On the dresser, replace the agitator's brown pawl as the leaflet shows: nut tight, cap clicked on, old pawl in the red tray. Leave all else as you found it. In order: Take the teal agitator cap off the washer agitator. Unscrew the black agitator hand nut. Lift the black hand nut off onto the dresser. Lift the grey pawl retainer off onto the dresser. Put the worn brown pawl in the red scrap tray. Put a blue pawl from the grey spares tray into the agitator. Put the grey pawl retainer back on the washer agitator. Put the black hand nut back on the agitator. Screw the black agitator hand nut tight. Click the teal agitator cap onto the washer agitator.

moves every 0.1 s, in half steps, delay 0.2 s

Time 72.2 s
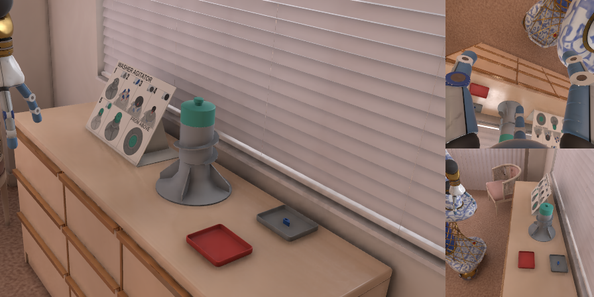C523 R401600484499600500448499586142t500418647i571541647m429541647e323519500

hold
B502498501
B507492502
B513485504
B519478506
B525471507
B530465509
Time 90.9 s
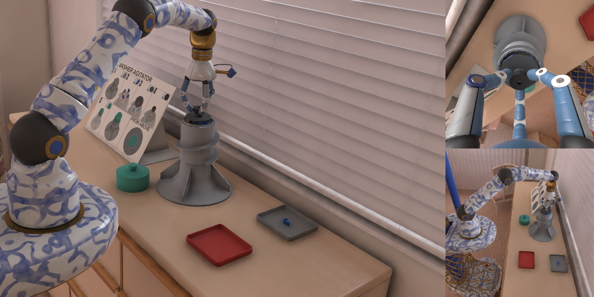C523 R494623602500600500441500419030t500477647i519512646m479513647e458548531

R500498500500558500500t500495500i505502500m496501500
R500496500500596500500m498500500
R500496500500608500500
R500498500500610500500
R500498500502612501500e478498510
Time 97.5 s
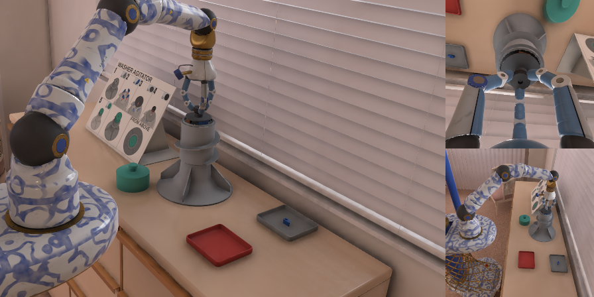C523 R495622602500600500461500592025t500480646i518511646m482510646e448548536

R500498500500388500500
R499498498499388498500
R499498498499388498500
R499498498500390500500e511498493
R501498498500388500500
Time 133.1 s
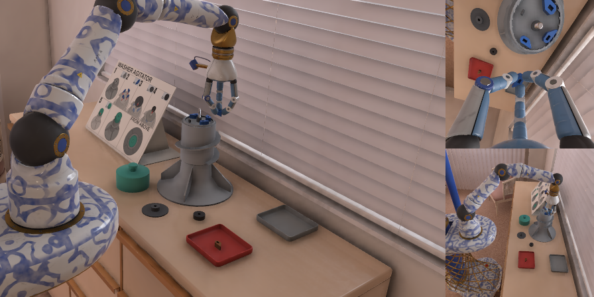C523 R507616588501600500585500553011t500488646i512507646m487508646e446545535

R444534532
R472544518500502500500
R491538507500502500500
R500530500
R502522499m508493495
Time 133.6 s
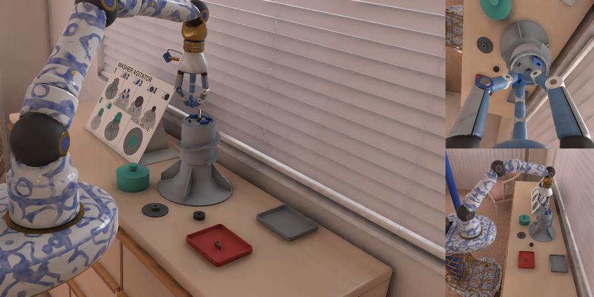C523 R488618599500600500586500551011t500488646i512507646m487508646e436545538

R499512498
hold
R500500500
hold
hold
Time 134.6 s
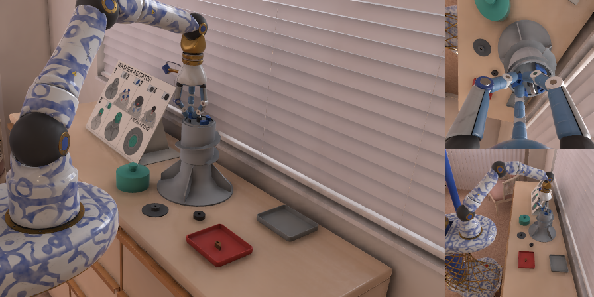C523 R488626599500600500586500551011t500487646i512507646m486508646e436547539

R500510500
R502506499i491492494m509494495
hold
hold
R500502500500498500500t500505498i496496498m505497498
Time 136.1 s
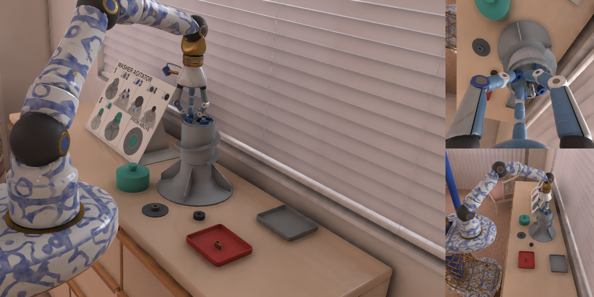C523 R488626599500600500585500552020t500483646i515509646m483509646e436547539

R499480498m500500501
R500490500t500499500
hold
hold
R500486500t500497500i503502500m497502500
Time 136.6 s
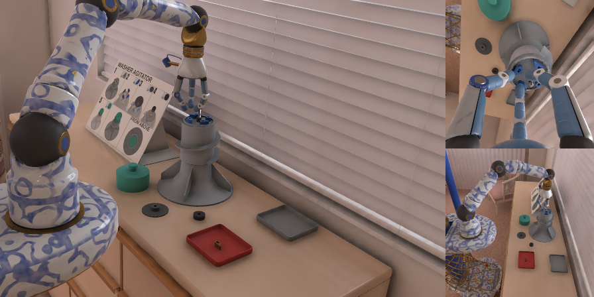C523 R488621599500600500585500552021t500481646i516509646m484509647e436546538

R496472495t500491500i508504500m492504500
R480466466t500489500i510506500m490506500
R462470431e456440446
R452500407
R448538400
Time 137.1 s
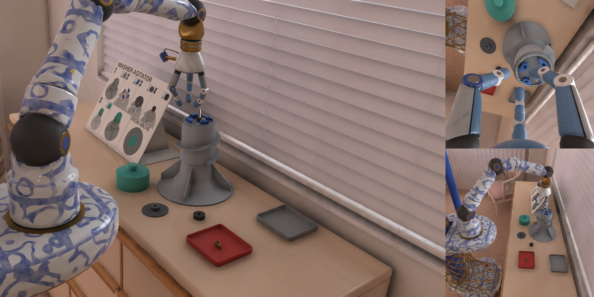C523 R485615594500600500585500552039t500472646i524514646m476514647e434542535

R452572409
R458594424
R465612441
R475618453
R482622465e506528544
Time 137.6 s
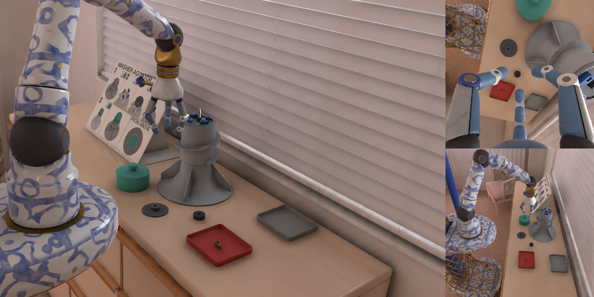C523 R472632571500600501585500552045t500469646i527515646m473516647e425529518

R487626477
R491628484
R495622489
R496596493
R498562499
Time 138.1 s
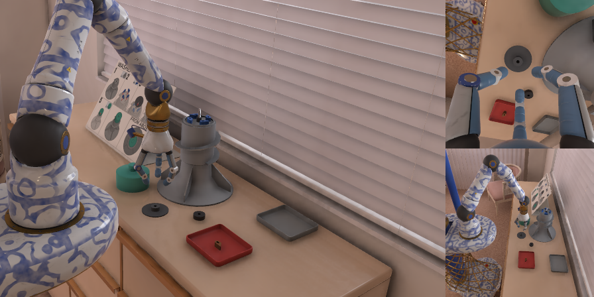C523 R468667563500600499585501552046t500469646i527516646m473516647e429538531

R498530501
hold
R500500500
hold
hold
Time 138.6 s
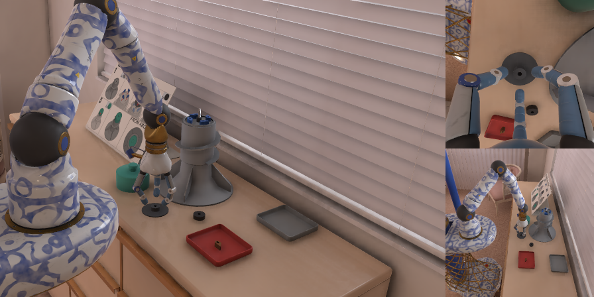C523 R468679562500600500585500552046t500469646i527516646m473516647e435546538

hold
R502498501
hold
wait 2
R498510499t500504500i496498500m504497500
R498520499
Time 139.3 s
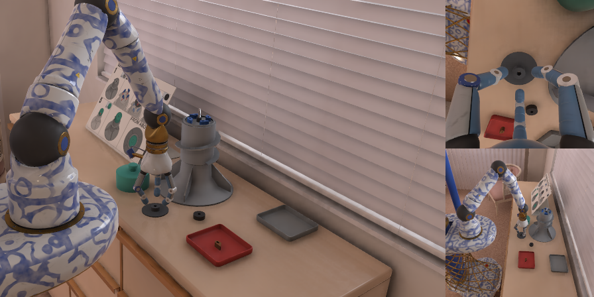C523 R468679562500600500585500552046t500469646i527516646m473516647e436546538

R498524499t500504500i496498500m504497500
R499522498t500504500i496498500m505497500
R500514500t500504500i496498500m505498500
R500510500t500504500i496497500m505498500
Rt500504500i496497500m505497500
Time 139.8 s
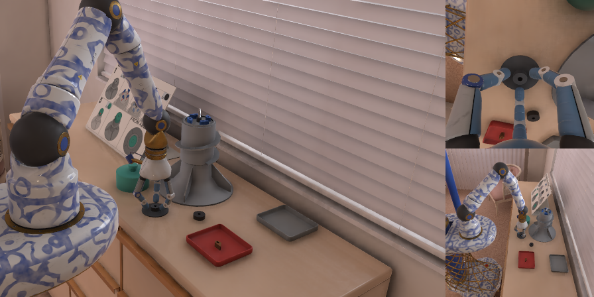C523 R468684562500600500585500552035t500474646i522513646m478512647e438549540

Rt500504500i496497500m505497500
Rt500504500i496498500m504497500
Rt500504500i496498500m501500500
Rt500503499i496498498m505497498
Rt500508496i488493494m513492493
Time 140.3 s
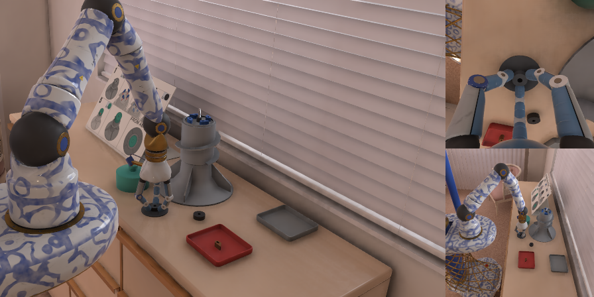C523 R468685562500600500585500552023t500480647i517510647m484509647e439549541

Rt500514493i481489489m520488488
R500498500t500515492i480489488m520488487
R500488500m520490488
R500472500
R500442500
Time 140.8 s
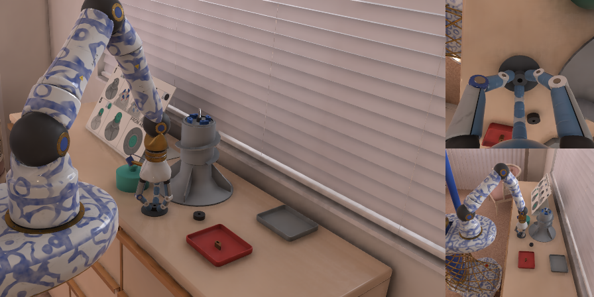C523 R468685562500600500585500552019t500482646i516509646m486507646e439549541

R503412503i481488488
R504392507
R507382511e454448446
R513378517e461458449
R517380524
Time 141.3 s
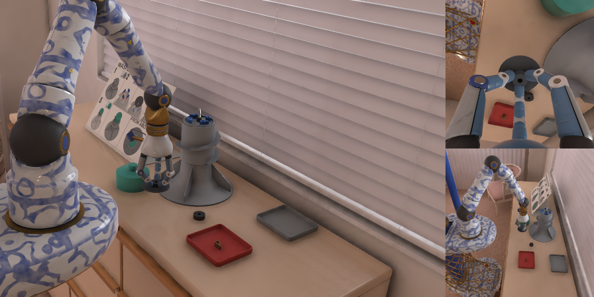C523 R468663563500600501585500552019t500482645i516509646m486507646e431538532

R524384533
R530388542
R535396553
R542404563
R552420575m520492488
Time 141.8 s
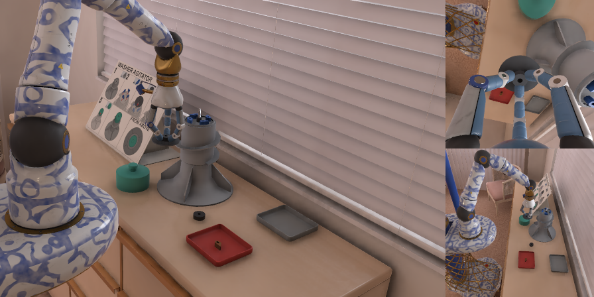C523 R474631572500600501585500552019t500482645i516509646m486507646e425530520

R559436585
R563460593
R560484591
R546506568
R528520540
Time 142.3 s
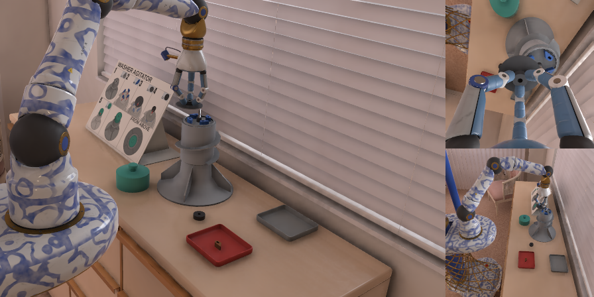C523 R490613594500600499586501552019t500482645i516509646m486508646e434540533

R513516517
R504508505
hold
hold
hold
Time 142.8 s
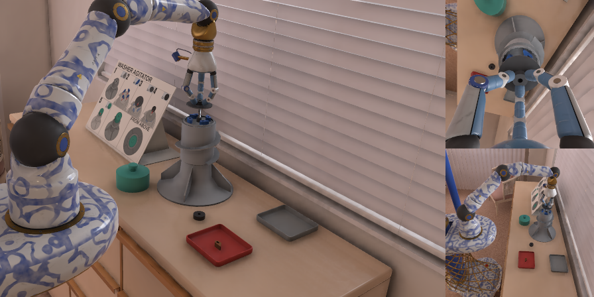C523 R495616602500600500585500552019t500482645i516509646m486508646e442551541

R502508499
R502514499
R502514499
R500512500
R500508500
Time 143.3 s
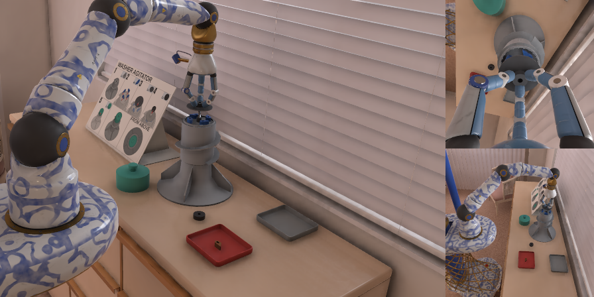C523 R495618602500600500585500552019t500482645i516509646m486508646e442551541

R500504500
hold
hold
R500516500e492506508
R500532500e492508510
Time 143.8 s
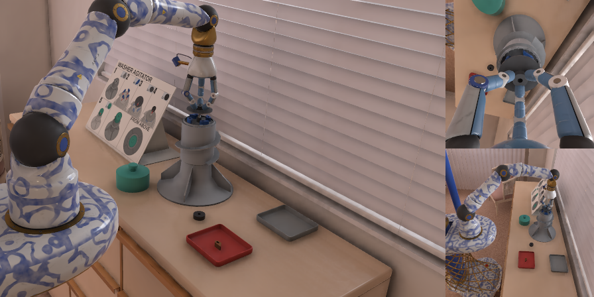C523 R495620602500600500585500552019t500482645i516509646m486508646e442551541

R499528502
R500516500
R498508501
hold
hold
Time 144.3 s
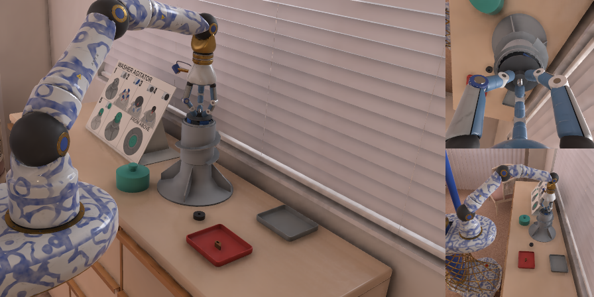C523 R495626602500600500585500552019t500482645i516509646m486508646e441552542

R501500502500498500500t500510495i485491491m515494492
Rt500503499i495497498m505498498
Rt500499500i501500500m500501500
Rt500499500i501501500m499501500
Rt500499500i502501500m499501500
R500498500t500498500i502501500m499501500
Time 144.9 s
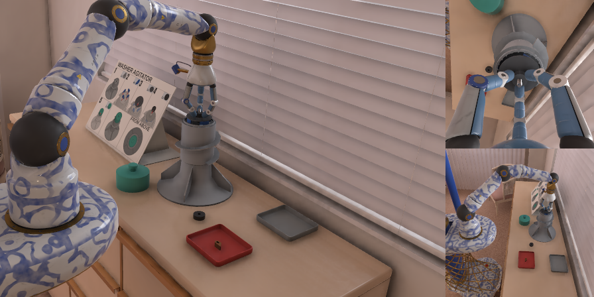C523 R495626602500600500585500553021t500480646i517509646m485508646e441552543

R500486500t500495500i505503500m494504500
R500470500t500488500i510506500m487508500
R499460498t500487500i511507500m487508500
R500456492500496500500t500491500
R504452462500476500500
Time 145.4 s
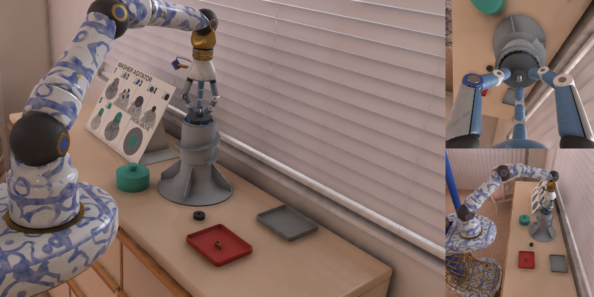C523 R495621602500600500585500553040t500471646i524514646m476514646e441552542

R508450425500456500500
R511466395500448500500
R513490382498444499500
R512528385498444499500
R510562400498446501500
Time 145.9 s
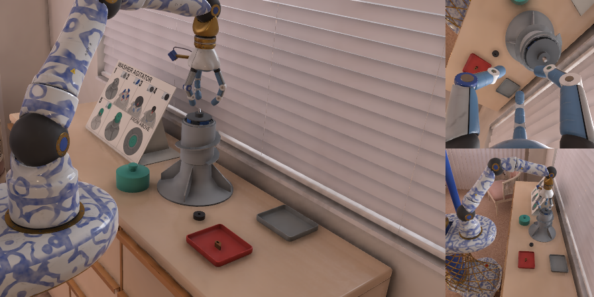C523 R497611584500600501563499578054t500465646i530518646m469518647e439539530

R509590421498446501500
R508608438498444499500e516502498
R504616455498446499500e523514515
R503620466498446499500e535524521
R503624474499446498500e543534528
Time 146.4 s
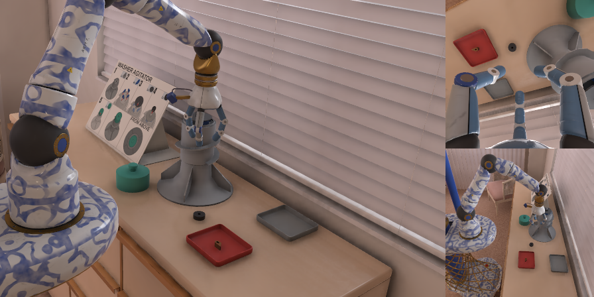C523 R499633561500600500514500599054t500465646i530518646m469518647e440532519

R503626482500446500500
R501624489500446500500
R500616494502446499500
R501590498501444498500
R500558500501450498500
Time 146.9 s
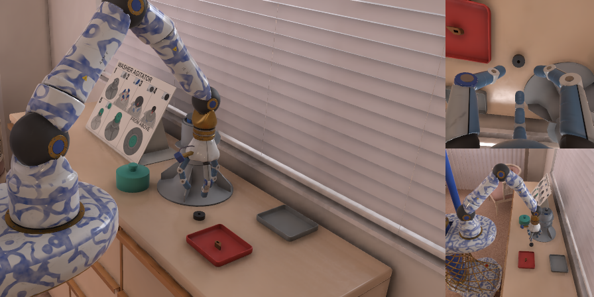C523 R499668556499600499462500593054t500465646i530518646m469518647e453542526

R498528501502470499500
R500508500
hold
hold
R502512499500500500500t500504500i496497500m504498500
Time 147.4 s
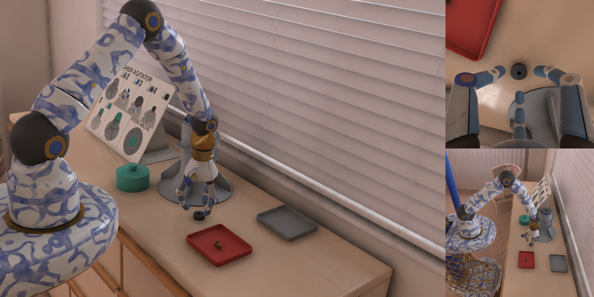C523 R499679555500600500437500577054t500465646i530518646m469518647e462549528

R501524498
R502526499t500504500m504498500
R500524500t500504500i496498500m504498500
R500518500t500504500i496498500m504498500
R500512500t500504500i496498500m504497500
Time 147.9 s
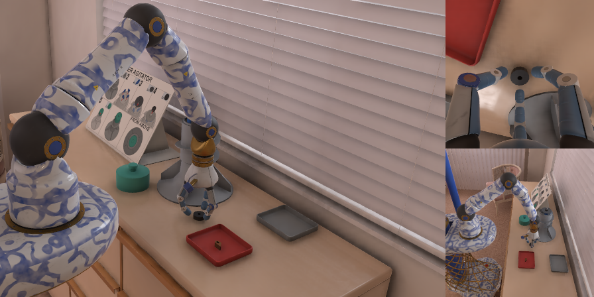C523 R500684555500600500437500578045t500469646i526515646m473516646e464552529

Rt500504500i496498500m504497500
Rt500504500i496498500m504497500
Rt500504500i496498500m504498500
Rt500504500i496498500m504498500
Rt500504500i496498500m504498500
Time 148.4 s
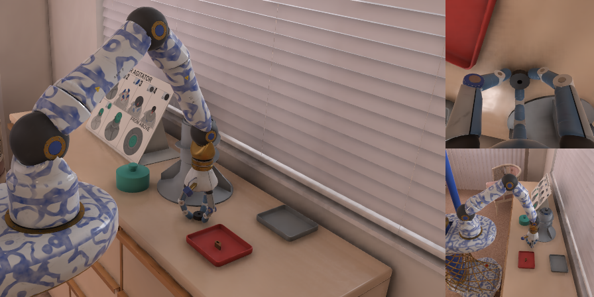C523 R500686555500600500437500578032t500476646i521512646m479512647e465554530

Rt500504498i494496497m506497497
Rt500512495i483490491m517490491
R500498500t500520490i474485483m526485483
R500474500t500522489i472485482m528484482
R498448499500496500500
R485424498500476500500m527484482e462448475
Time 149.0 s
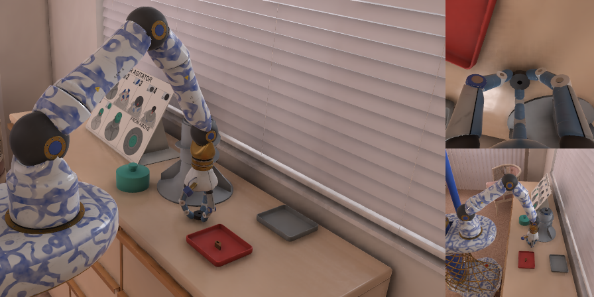C523 R500685555500600500437500578026t500479646i518510646m482510646e465554530

R475408501500456500500
R466392505500446500500
R465382510498444501500
R465380518498444501500
R466380528498444501500
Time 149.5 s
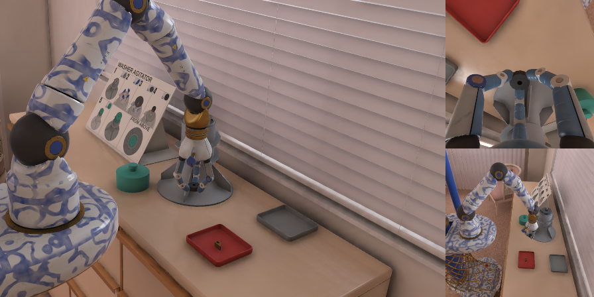C523 R494661556500600501415500552026t500479646i518510645m482510646e455539521

R471382537498444501500
R474384549498444501500
R480394562498444501500
R486400577498444501500i473487483
R499420594498444501500
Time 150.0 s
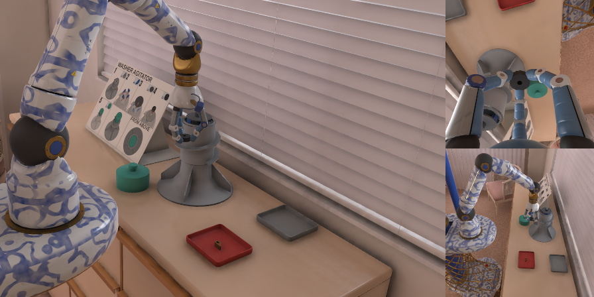C523 R486628566501600500400501502026t500479646i518510645m482510646e443527508

R513444606501444502500e528540565
R529478612501444502500
R538504608500444500500
R539520581502446499500
R528522550502448499500
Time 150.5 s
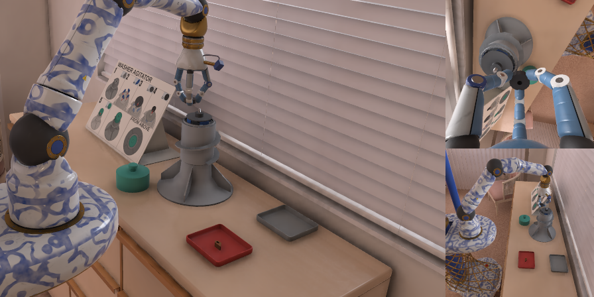C523 R489613593500600499413499450026t500479646i518510645m481510646e448536521

R515514523502468499500
R504508507
R502504501502498499500i473488484
hold
R500500500
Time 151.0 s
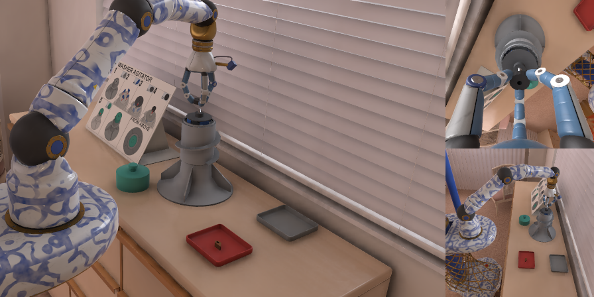C523 R494617602500600500432500427026t500479646i518510645m481510646e456548531

hold
R499500498
R504508499
R506514498
R503514497
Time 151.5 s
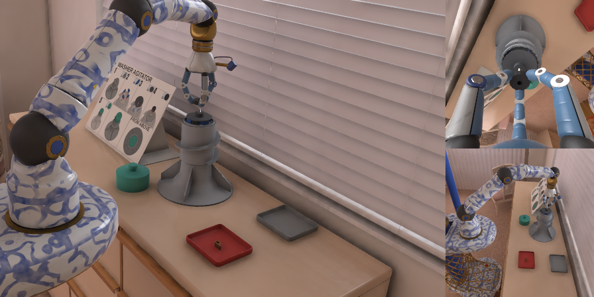C523 R494617602500600500432500427026t500479646i518510645m481510646e456548531

R501512498
R500506500
R500504500
hold
hold
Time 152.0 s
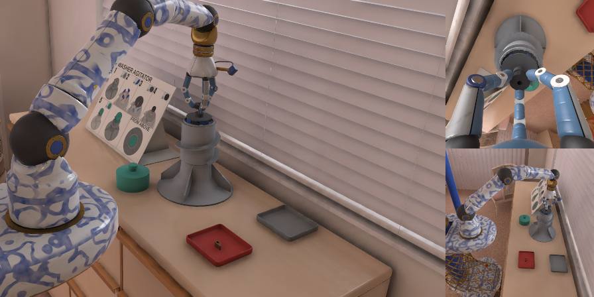C523 R495620602500600500432500427026t500479646i518510645m481510646e457548531

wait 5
R499506498
R499512498500508500500
R501510498500550500500
R501504498500592500500
R499502498500610500500
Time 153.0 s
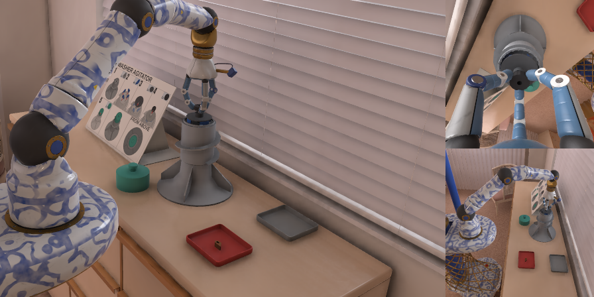C523 R495622602500600500430500428026t500479646i517510645m481510646e457548531

R499502498500614500500
R499502498501612502500
R498502499501614502500i473489484e478500512
R498502499500614500500
R498502499498612501500
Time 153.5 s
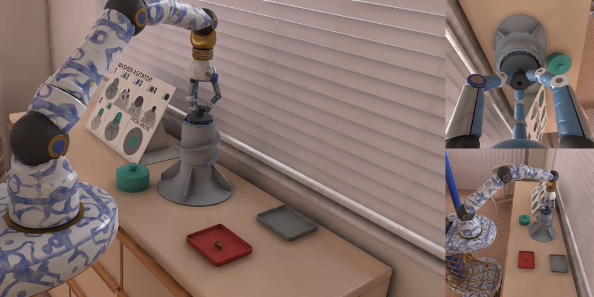C523 R495622602500600500402500520025t500479646i517510645m481510646e453547533

R498502499499614502500
R498502501501614502500
R498502501501614502500
R498502501501614502500
R498502501500612500500e480508516
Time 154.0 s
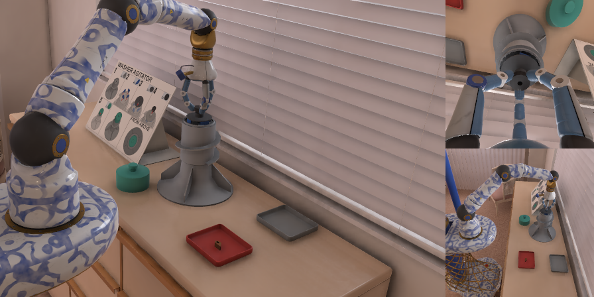C523 R495622602500600500474500596026t500480645i517511645m481511646e448548536

R498502501500614500500
R499502502501614502500
R499502502501614502500
R498502501501614502500
R500502500501614502500
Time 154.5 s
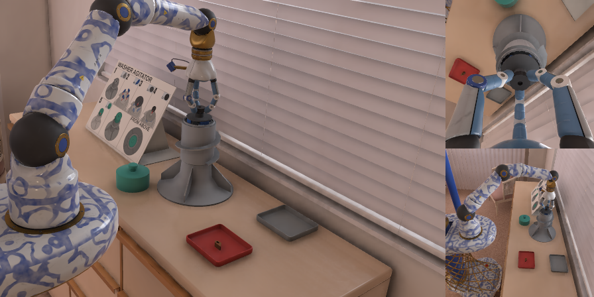C523 R495622602500600500574500568026t500480645i517511646m481511646e444550539

R500502500500614500500e482512517
R500502500500612500500m529483481
R500504500500614500500
R500504500501614502500
R500504500500614500500
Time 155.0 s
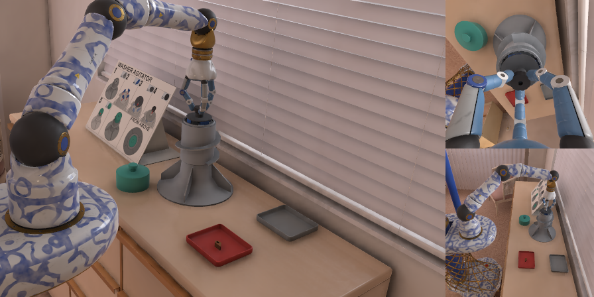C523 R495622602500600500594500466026t500480645i518511646m481511646e440553543

R499504498500614500500
R499504498502616499500
R499504498500614500500e483514515
R499504498501614502500
R499504498500606500500
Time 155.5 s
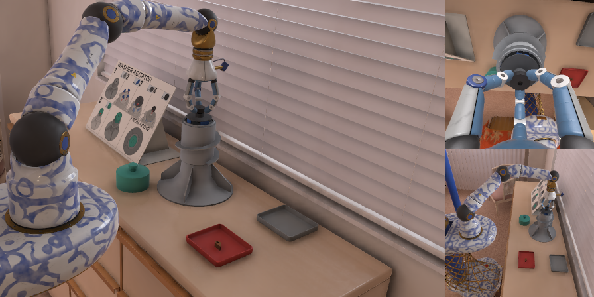C523 R495622602500600500512500401025t500480645i518511646m482511646e437555546

R498504499500566500500
hold
hold
R498504499500500500500
hold
